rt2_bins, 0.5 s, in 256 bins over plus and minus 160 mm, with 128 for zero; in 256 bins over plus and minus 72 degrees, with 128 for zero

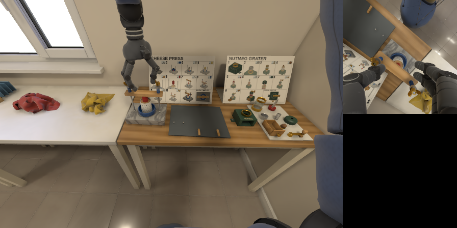R 670 63 1067, 0 0 -100, -45 89 0, 72, tips 0 -48 177, 15 47 178, -15 47 178. Base. Head -6 42. Camera 139 -11 1349, 73 -8 -68, -11 -99 0

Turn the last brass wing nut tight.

0 128 128 124 128 128 128 135 128 128 128 128 128 128 128 128 128 128 128 128 128 128
